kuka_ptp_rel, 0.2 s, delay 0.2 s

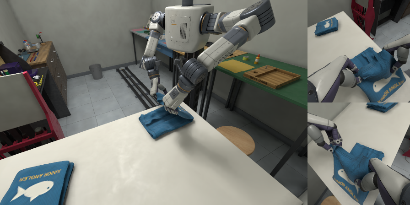R joints 36 -4 -47 87 32 -78 77, 499 192 895, -35 67 -66, 89 0 -46, 2, tips 15 39 124, 21 55 125, 4 56 125, -12 50 122, -28 52 110. L joints 108 47 -135 79 -45 48 167, 574 285 936, -43 -14 -89, -82 47 33, 0, tips 9 -39 125, 17 -51 126, 4 -54 127, -13 -47 122, -28 -49 109. Torso joints 715. Base. Camera 1037 607 1362, -58 -57 -58, -67 74 -5

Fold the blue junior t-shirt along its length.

R: PTP_REL {A1 -0.03, A2 -0.21, A3 -0.15, A4 0.01, A5 -0.12, A6 -0.03, A7 0.07}
R: GRIP(0.0)
L: PTP_REL {A1 0.51, A2 0.43, A3 -0.44, A4 0.62, A5 -0.46, A6 -0.19, A7 0.53}
SET_base({forward 0.0, left 0.0, turn_left -0.45})
